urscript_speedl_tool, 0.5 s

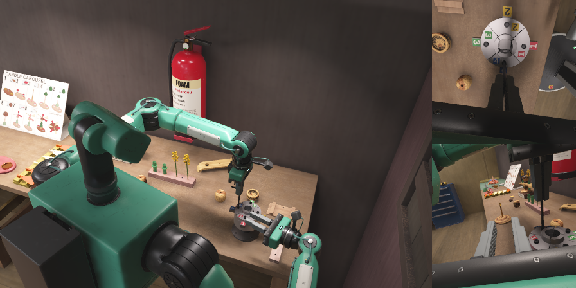R 144 897 835, -84 0 55, 55 -1 84, 24. L 110 885 957, 0 100 1, -45 0 -89, 4. Base. Camera 1085, 2 58 82, 100 -3 0

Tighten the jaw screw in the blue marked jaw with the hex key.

speedl(in_tool([0.000, 0.000, 0.000, 0.00, 0.00, 0.00]), a=5) # right
rq_move(200) # right
speedl(in_tool([-0.001, -0.004, 0.000, 0.00, 0.00, 1.99]), a=5) # left
rq_move(255) # left
set_base([0.000, 0.000, 0.000])
